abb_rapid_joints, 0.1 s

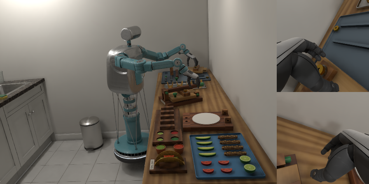R joints 93 41 -79 52 -107 58 -149, 703 -375 147, 3 16 -99, 97 -25 -1, 28, tips 14 17 124, 15 77 125, 6 43 74. L joints 51 49 -9 71 62 -80 -24, 578 480 108, 0 0 -100, -95 30 0, 71, tips 15 -4 125, 24 -90 125, 6 -90 125. Torso joints 298. Base. Camera 938 -2181 734, -34 89 -31, 94 32 -11
T_ROB_R: MoveAbsJ [92.8,41.1,-78.9,52.3,-106.9,57.5,-149.3], vmax, fine, tool0;
T_ROB_R: g_MoveTo 28.5;
T_ROB_R: Set_thumb [14.5,16.9,124.2];
T_ROB_R: Set_index [14.8,77.5,125.4];
T_ROB_R: Set_middle [6.2,43.2,73.7];
T_ROB_L: MoveAbsJ [50.7,49.2,-9.3,71.3,61.7,-79.9,-24.4], vmax, fine, tool0;
T_ROB_L: g_MoveTo 71.1;
T_ROB_L: Set_thumb [15.4,-4.0,124.6];
T_ROB_L: Set_index [24.2,-89.8,125.3];
T_ROB_L: Set_middle [6.4,-90.3,125.1];
Set_torso [298.5];
Set_base [0.0,0.0,0.0];

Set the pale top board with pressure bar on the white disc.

T_ROB_R: MoveAbsJ [92.8,41.1,-78.9,52.2,-106.8,57.5,-149.4], vmax, fine, tool0;
T_ROB_R: g_MoveTo 28.2;
T_ROB_R: Set_thumb [14.6,17.3,124.2];
T_ROB_R: Set_middle [6.2,43.3,73.9];
T_ROB_L: MoveAbsJ [57.4,48.5,-11.0,60.7,55.9,-76.8,-22.2], vmax, fine, tool0;
T_ROB_L: g_MoveTo 71.5;
T_ROB_L: Set_thumb [15.4,-3.7,124.6];
T_ROB_L: Set_index [24.2,-90.1,125.3];
T_ROB_L: Set_middle [6.3,-90.3,125.1];
Set_base [-0.1,0.2,0.0];
